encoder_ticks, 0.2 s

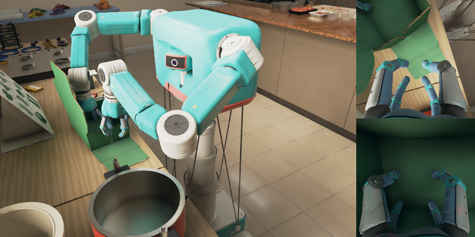R joints 87 45 -102 100 90 -61 17, 440 -170 15, 0 0 -100, 59 81 0, 86, tips 0 -50 123, 50 0 123, 0 50 123, -50 0 123. L joints 60 34 -50 114 71 -100 101, 392 86 113, 6 -16 -98, -94 -33 -1, 40, tips 0 26 123, 27 0 123, 0 -26 123, -27 0 124. Torso joints 483. Base. Camera 563 896 607, -39 -77 -50, -88 47 -4
3035,2562,890,3185,3067,1358,2247,86,0,-50,123,50,0,123,0,50,123,-50,0,123,2727,2438,1475,3347,2855,913,3192,40,0,26,123,27,0,123,0,-26,123,-27,0,124,483,0,0,2048

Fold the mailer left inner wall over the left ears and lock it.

3024,2550,882,3172,3060,1362,2248,84,0,-50,123,44,0,124,0,48,124,-46,0,124,2696,2439,1500,3334,2841,905,3351,39,0,26,123,28,0,123,0,-27,123,-28,0,123,482,0,0,2048
